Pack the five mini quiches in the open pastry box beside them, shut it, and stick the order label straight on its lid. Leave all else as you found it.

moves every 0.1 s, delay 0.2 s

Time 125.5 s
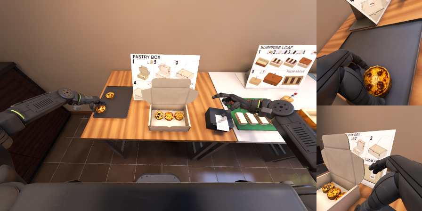C553 R574599328422562496475474593081t513489603i520589604m505590605r492534556l482533550e619584235 L403636351511599491435500424039t513496605i513426606m505464562r492466556l482467550e381562271 E500553

Lt500497500i500504500
Lt500499500i500502500
Lt500494500i500506500m500500499r500500499l500500499
Lt501489500i501511500m500500497r500500497l500500498
L500497499t501488499i501512499
L500485499t501487499i501512499m500500497l501500498
L502470498i501512499m500500497r500500498l501500498
L513457495500501500500r500500498
L529452490m500500497r500500498l500500498
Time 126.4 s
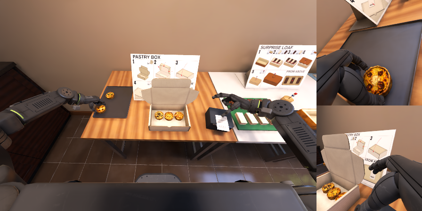C553 R574599328422562496475474593081t513489603i520589604m505590605r492534556l482533550e619584235 L403634351511599491435500424034t513493605i513430605m505464559r492466553l483467548e381562271 E500553

L550460484500503500500
L568472479500504500500m500500497r500500498l500500498e495484495
L580482476500505500500
L585487474499505499500
L588490474499506499500m500499499r500499498l500499499
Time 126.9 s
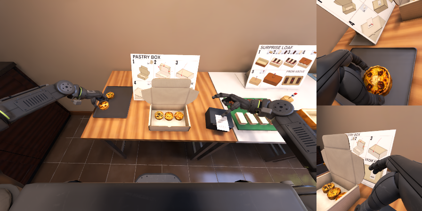C553 R574599328422562496475474593081t513489603i520589604m505590605r492534556l482533550e619584235 L418620347510599491433500426034t513492605i513430606m505463555r492467550l482467545e377555267 E500553

L589492475500507499500
L590494478500509499500
L591495480500510499500e526504540
L591496483500511499500e533504546
L591497484500511499500r500499499l500499499e540505549
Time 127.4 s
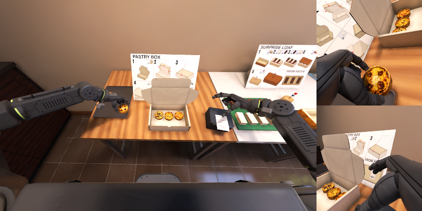C553 R574598328422562496475474593081t513489603i520589604m505590605r492534556l482533550e619584235 L451616338509599490427500432034t513492605i513430606m505463553r492466548l482466544e380554273 E500553

L591499485500512499500e547508550
L591499485500512499500e553509549
L591499485500512499500e559509547
L590499485501512499500e565508544
L588499486501512499500
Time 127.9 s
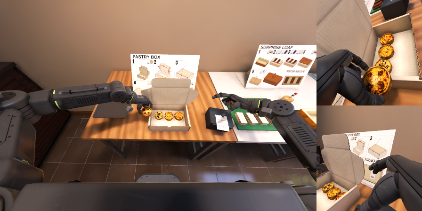C553 R574599328422562496475474593081t513489603i520589604m505590605r492534556l482533550e618584235 L485616333508599488417500444034t513492605i513430606m505463553r492465547l482465543e395556291 E500553

L583499487501511499500
L569499489500509500500
L551499491500507500500
L530499494
L515499497
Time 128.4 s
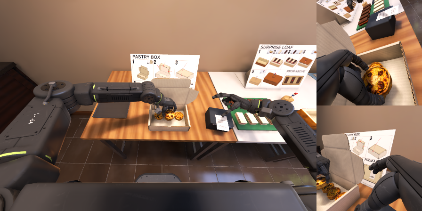C553 R574599328422562496475474593081t513489603i520589604m505590605r492534556l482533550e618583235 L516616328506599487410499456034t513492605i513430606m505463553r492465547l482465543e419559305 E500553

L505499498
L501499499501500499500
hold
hold
hold
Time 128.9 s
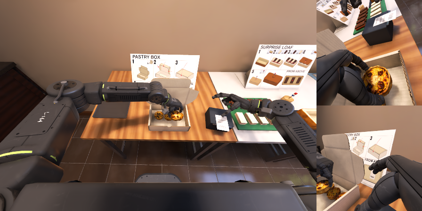C553 R574599328422562496475474593081t513489603i520589604m505590605r492534556l482533550e618583235 L522616327506599487409500459034t513492605i513430606m505463553r492465547l482465543e426560307 E500553

L500510496
L501521494
L502533491
L503538491
L503537492e508519497
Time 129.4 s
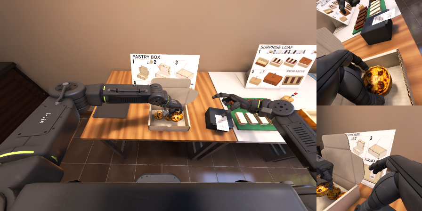C553 R574599328422562496475474593081t513489603i520589604m505590605r492534556l482533550e618584235 L522619327506599488409500459034t513492605i513430606m505463553r492465547l482465543e426561307 E500553

L502533494500501500500
L500528496
L499523497
L499516498
hold
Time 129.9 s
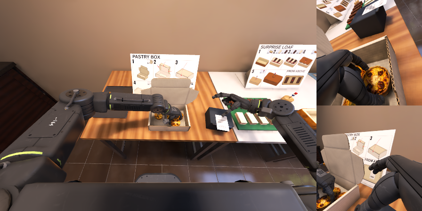C553 R574598328422562496475474593081t513489603i520589604m505590605r492534556l482533550e618583235 L523632325506599487409500459034t513492605i513430606m505463553r492465547l482465543e428568306 E500553

hold
hold
hold
hold
Lt500494500i500506500
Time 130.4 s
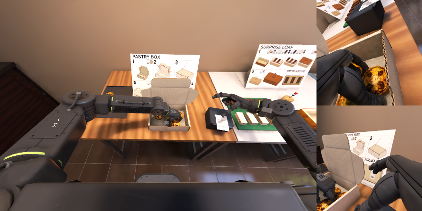C553 R574598328422562496475474593081t513489603i520589604m505590605r492534556l482533550e618583235 L523635324506599487409500460034t513492605i513430606m505463553r492465547l482465543e429571305 E500553

Lt499500500i500501500
Lt500501500i500499500
Lt500501500i500498500
Lt500502500i500498500
Lt500503500i500497500
Lt500507500i500493500m500501503r500501503l500501503
Lt500505500i500494500m500500505
Lm500500505r500501506l500502505
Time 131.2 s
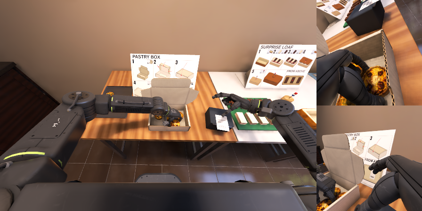C553 R574598328422562496475474593081t513489603i520589604m505590605r492534556l482533550e618583235 L523635324506599487409500460039t512496605i513426606m505463553r492465547l482465543e429571305 E500553

Lm500500505l500500503
L499492499m500500504
L499479500m500500503r500500502l500500501
L496461503500499500500m500500502r500500502l501501502
L491446507
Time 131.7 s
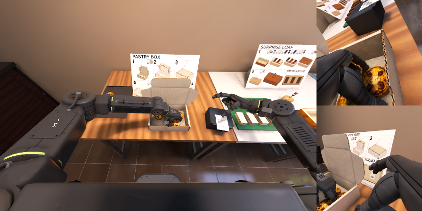C553 R574598328422562496475474593081t513489603i520589604m505590605r492534556l482533550e618583235 L523635324506599487409500460046t512501605i513421606m505463560r492466553l482466548e429570305 E500553

L474445510500496500500e474467501
L451457510500492500500e454471491
L430474508500488500500e438480479
L415487506500485500500e429486468
L409495505500483500500e429490460
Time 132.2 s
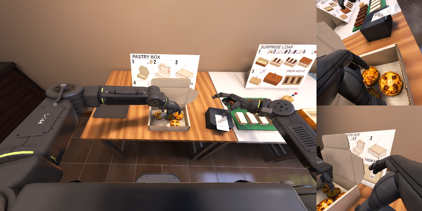C553 R574598328422562496475474593081t513489603i520589604m505590605r492534556l482533550e618583235 L519620327506599488410500457046t512501605i513421606m505463562r492466555l482467550e422561306 E500553

L407499506499482500500e432491454
L408501510499482500500e438490451
L409502517499482500500
L412503526499482500500
L415504536500482501500
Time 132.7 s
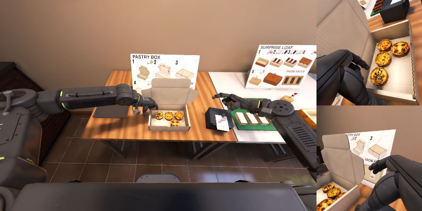C553 R574599328422562496475474593081t513489603i520589604m505590605r492534556l482533550e618584235 L486616331509599490421501438046t512501605i513421606m505463562r492466555l482467550e396557292 E500553

L419505544500482501500
L423506551500482501500
L426506555500482501500
L428506557500482500500e502500503
L428506558501482500500
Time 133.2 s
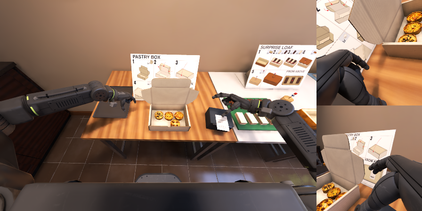C553 R574599328422562496475474593081t513489603i520589604m505590605r492534556l482533550e618584235 L454617344511599491438500422046t512501605i513421606m505463562r492466555l482467550e384555279 E500553

L429506559501482501500
L430506558501482501500
L432506556501482501500
L440506549501484501500
L453505538501487501500
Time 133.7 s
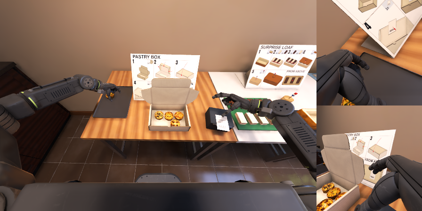C553 R574598328422562496475474593081t513489603i520589604m505590605r492534556l482533550e619583235 L428620366513599493457500410046t512501605i513421606m505463562r492466555l482467550e386556281 E500553

L468504525501491501500
hold
L492500506
hold
hold
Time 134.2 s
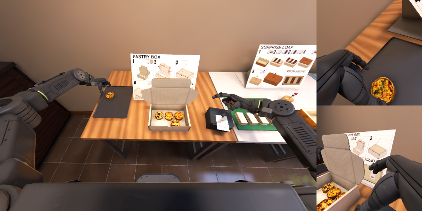C553 R574598328422562496475474593081t513489603i520589604m505590605r492534556l482533550e619583235 L411621380514599496471500404046t512501605i513421606m505463562r492466555l482467550e393560288 E500553

hold
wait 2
L500510497t500502500i500498500
L499520496
L499529495
L499531496
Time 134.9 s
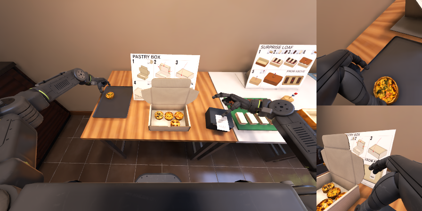C553 R574598328422562496475474593081t513489603i520589604m505590605r492534556l482533550e619583235 L410622381513599496473500404047t512501605i513420606m505463562r492466555l482467550e394560289 E500553

L499530497
L500525498
L500517498
hold
hold
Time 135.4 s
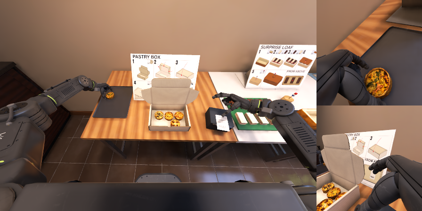C553 R574598328422562496475474593081t513489603i520589604m505590605r492534556l482533550e619583235 L409633380514599496472500404049t512503605i513419606m505463562r492466555l482467550e397566289 E500553

hold
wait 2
Lt500495500i500504500
hold
Li500504500
Lt500496500i500504500
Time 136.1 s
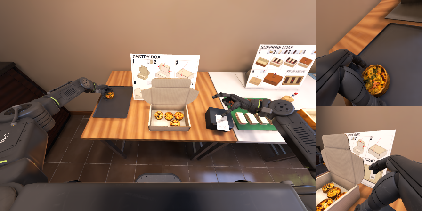C553 R574598328422562496475474593081t513489603i520589604m505590605r492534556l482533550e619583235 L409635380513599496473500404046t512500605i513421606m505463562r492466555l482467550e397568290 E500553

Lt500496500i500504500
Lt500496500i500504500
Lt500496500i500504500
Li500504500
Lt500501500i500499500
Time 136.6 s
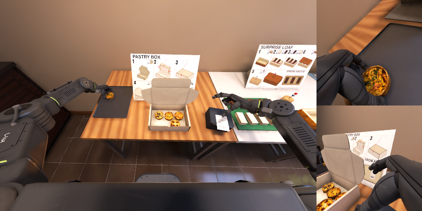C553 R574598328422562496475474593081t513489603i520589604m505590605r492534556l482533550e619583235 L409635380513599496473500404037t512494605i513427606m505463562r492466555l482467550e397568290 E500553

Lt500497500i500503500
Lt501492500i501508500m500500498r500500498l500500498
Lt501488499i501512499m500500497
L500492499r500500497e499493502
L500478499t500487499i500513499m500500497l501500498
L504464495500502500500r500500498
L513453488500505500500m500500497r500500498l500500498
L526456475500510500500t501487499i501512499r500500498l500500498
L541466462500515500500
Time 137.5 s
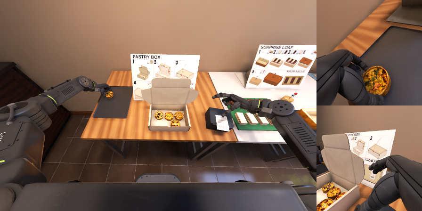C553 R574599328422562496475474593081t513489603i520589604m505590605r492534556l482533550e618584235 L409631380513599496472500404033t512492604i512430605m505463558r492466552l483467547e396565289 E500553

L553479450500519499500m500500498r500500498l500499498
L561487444499522499500e481487480
L564491441499524499500
L565493440499524499500m500499498r499499499l500499499
L566493441499524499500
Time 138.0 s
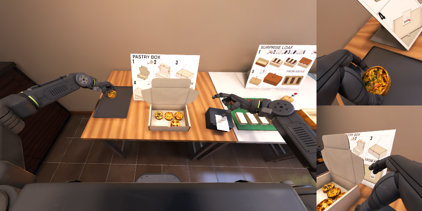C553 R574599328422562496475474593081t513489603i520589604m505590605r492534556l482533550e619584235 L424619367512599495456501410032t512491604i512430605m505463555r492466549l482466544e386557281 E500553

L568493443499524499500
L571494447499523499500
L574495452499522499500r500499499e512501516
L578496459499520500500e520502526
L581497466499518500500e528503534
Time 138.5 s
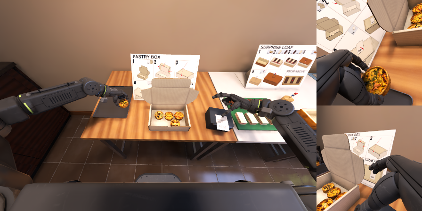C553 R574598328422562496475474593081t513489603i520589604m505590605r492534556l482533550e619583235 L449617346510599491431500428033t512491604i512430605m505462553r491466548l482465543e383555278 E500553

L583498472500516499500e536506539
L584499476500514499500e544507542
L583499479500513499500e549507542
L581499480500512499500e554508540
L572499483500511499500e551507534
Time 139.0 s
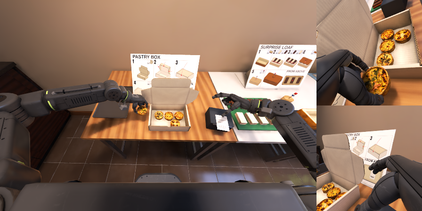C553 R574599328422562496475474593081t513489603i520589604m505590605r492534556l482533550e618583235 L479616334507599489416500446033t512491604i512430605m505462553r492465547l482465543e393556289 E500553

L557499486500509499500
L539499491
L521499494
hold
L502499498
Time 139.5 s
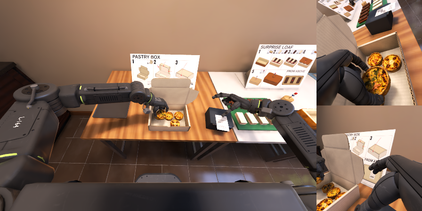C553 R574599328422562496475474593081t513489603i520589604m505590605r492534556l482533550e618583235 L503616328506599487410500457033t512491604i512430605m505462553r492465547l482465543e410558302 E500553

hold
hold
L499510497500501500500
L497521495
L496533494
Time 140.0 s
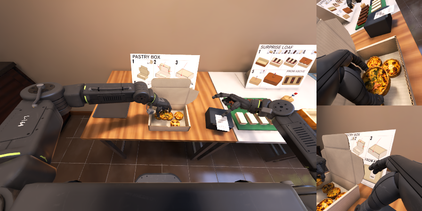C553 R574599328422562496475474593081t513489603i520589604m505590605r492534556l482533550e618583235 L507616328506599487409500458033t512491604i512430605m505462553r492465547l482465543e412559303 E500553

L496537493
L497537494
L498533495
L499528497
L499524498
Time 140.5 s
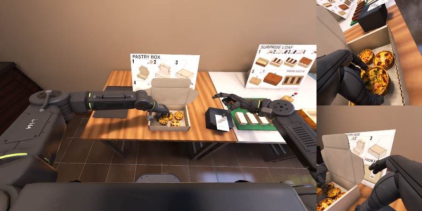C553 R574599328422562496475474593081t513489603i520589604m505590605r492534556l482533550e618583235 L506628326506599487409500459033t512491604i512430605m505462553r492465547l482465543e413565301 E500553

L499516499
hold
L499503499501500500500
hold
L499500499
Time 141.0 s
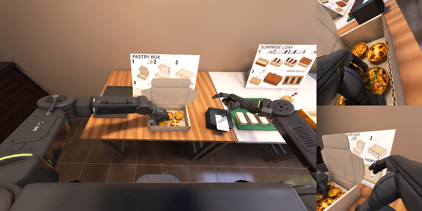C553 R574599328422562496475474593081t513489603i520589604m505590605r492534556l482533550e618583235 L506635326506599487409500459033t512491604i512430605m505462553r492465547l482465543e414569300 E500553

hold
Lt500491500i501509500r500499499
Lt500497500i500503500r500499500
Lt500501500i500499500r500501500
Lt500501500i500499500r500501500
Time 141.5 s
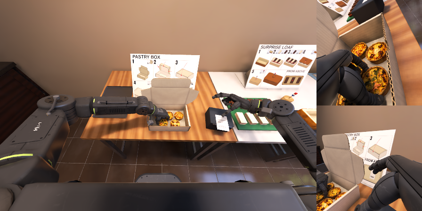C553 R574599328422562496475474593081t513489603i520589604m505590605r492534556l482533550e618583235 L506636326506599488409500459033t512492605i513430605m505462553r492464547l482465543e414570300 E500553

Lt500502500i500498500
Lt500502500i500498500
Lt500505500i500495500m500500501r500500501l500500501
Lt500506500i500493500m500501504r500501503l501502502
Lt501505500i500495500m500502506l500502504
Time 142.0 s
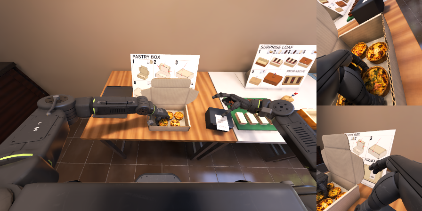C553 R574599328422562496475474593081t513489603i520589604m505590605r492534556l482533550e618583235 L506636326506599488409500459038t512495605i512427605m505462553r492465547l482465543e414570300 E500553

Lm500501506r500501505l500501503
L499497499m500500505r500500504l500500502
L499486499l500500501e499490503
L500472500m500500502r500500502l500500501e496482504
L501454502r500500502l500500501
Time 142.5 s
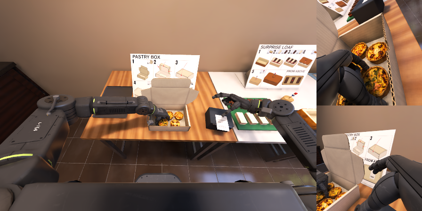C553 R574599328422562496475474593081t513489603i520589604m505590605r492534556l482533550e618583235 L506635326506599488409500459046t513501605i512421605m505464561r492466553l482467547e414570300 E500553

L500441505499500500500l500500501
L492435505497497498500l500500501
L480436505494493496500l501500502
L465446502491488493500
L453457500489484491500e454484472
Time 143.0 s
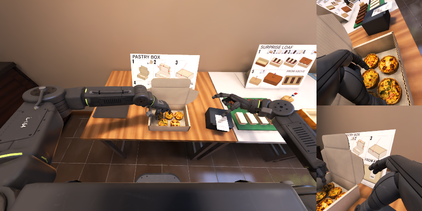C553 R574599328422562496475474593081t513489603i520589604m505590605r492534556l482533550e618584235 L505617327507599487409500458046t513501605i512421605m505464562r492466555l482467549e412561302 E500553

L445466498487482489500e448488463
L442471498486481489500e451490460
L441473497485481488500e452492455
L441474497485481489500
L441474497486481488500
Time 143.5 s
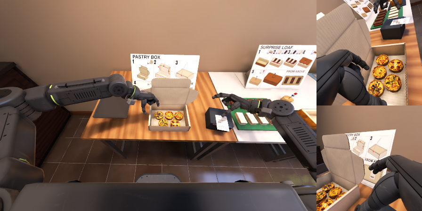C553 R574599328422562496475474593081t513489603i520589604m505590605r492534556l482533550e618584235 L490603327521595477419503442046t513501605i512421605m505464562r492466555l482467550e395554292 E500553

L443475497486482489500
L450479497488484490500
L461483497490487493500
L475489498494492495500
hold
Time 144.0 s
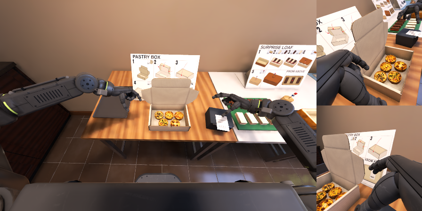C553 R574598328422562496475474593081t513489603i520589604m505590605r492534556l482533550e618584235 L470593326541585468436502423046t513501605i512421605m505464562r492466555l482467550e380552274 E500553

hold
L498499499
hold
hold
B499499500
B492495499
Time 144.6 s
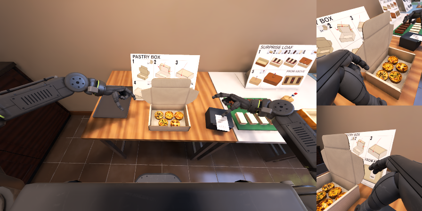C553 R574599328422562496475474593081t513489603i520589604m505590605r492534556l482533550e618584235 L464590326547582467441500419046t513501605i512421605m505464562r492466555l482467550e377551268 E500553

B480488498
B467479497
B458473496
B453470496
B455472496
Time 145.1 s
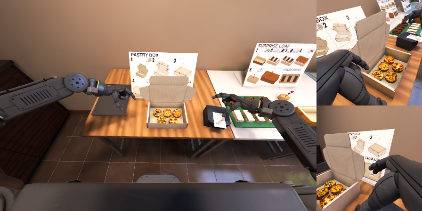C553 R574598327422562496475475593081t513489603i520589604m505590605r492534556l482533550e620583233 L464591325547581466441500419046t513501605i512421605m505464562r492466555l482467550e379551266 E500553

B462476497
B474484497
B488493499
hold
hold
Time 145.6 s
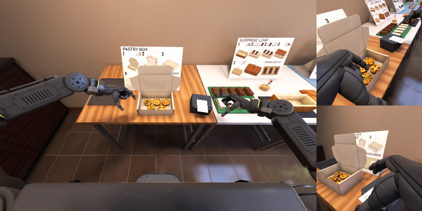C552 R573598329421562496475474593081t513489603i520589604m505590605r492534556l482533550e617584237 L464590327546582467441501419046t513501605i512421605m505464562r492466555l482467550e376551270 E500553

hold
hold
hold
hold
hold
